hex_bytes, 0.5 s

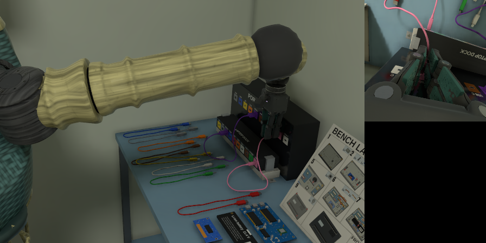R 304 706 1331, -1 100 0, -35 0 94, 9. Base. Camera 862, 1 45 89, 100 -2 0

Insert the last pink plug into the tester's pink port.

7B38007FD800800800FFF800800800
